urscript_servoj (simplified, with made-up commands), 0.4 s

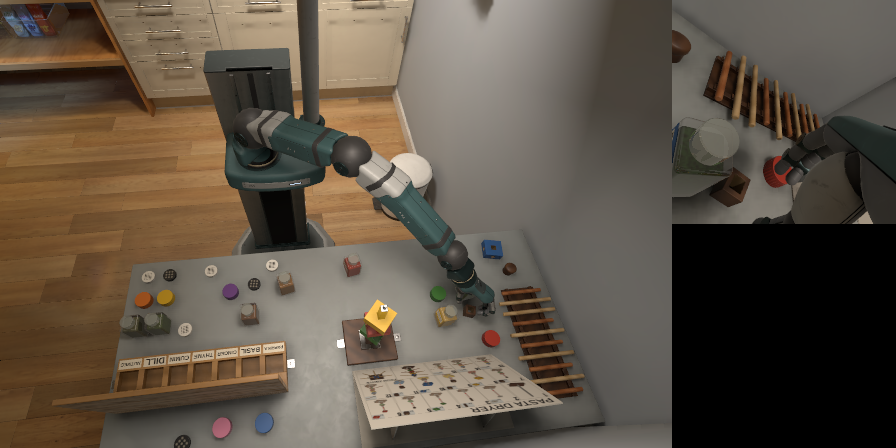R joints -50 67 56 17 -12, 553 592 95, 14 -3 -99, 51 86 5, 46, tips 15 16 124, 21 77 125, 4 77 125. Torso joints 696. Base. Camera 841 129 1115, -50 8 -86, 11 99 3
servoj([-0.8661, 1.1691, 0.9711, 0.2951, -0.2168])
rq_move(133)
set_thumb([0.015, 0.016, 0.124])
set_index([0.021, 0.077, 0.125])
set_middle([0.004, 0.077, 0.125])
set_torso([0.696])
set_base([0.000, 0.000, 0.0000])

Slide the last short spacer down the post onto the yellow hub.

servoj([-0.8697, 1.1909, 0.9454, 0.2932, -0.2166])
rq_move(132)
set_base([0.000, 0.000, 0.0002])
